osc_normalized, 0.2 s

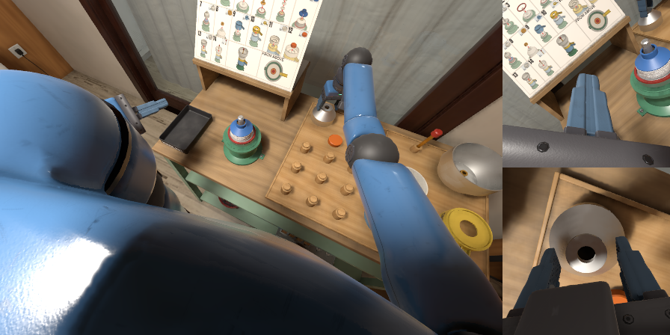R 736 12 85, 15 9 -98, 49 -87 0, 62. L 323 410 293, 92 -33 -21, -38 -63 -67, 0. Base. Camera 86 28 692, 40 20 -90, 45 -89 0

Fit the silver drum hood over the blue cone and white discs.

[0.000, 0.001, -0.010, 0.000, 0.000, 0.000, 0.53, 0.000, 0.000, 0.000, 0.000, 0.000, 0.000, 1.00, 0.000, 0.000, 0.000]
